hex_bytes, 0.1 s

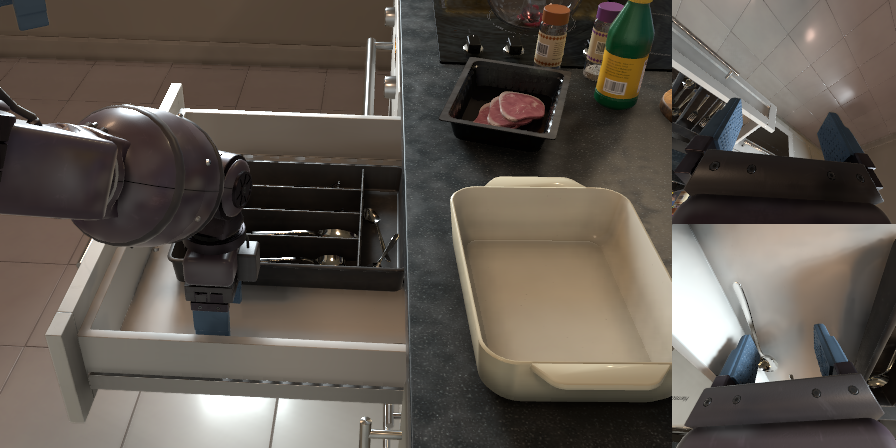R -130 634 685, -1 100 -9, 6 9 99, 68. L -428 403 1046, 0 100 0, -56 0 83, 94. Camera 678, 1 59 81, 100 -1 0

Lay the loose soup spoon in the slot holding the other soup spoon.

800800800800800800475800800800800800800000
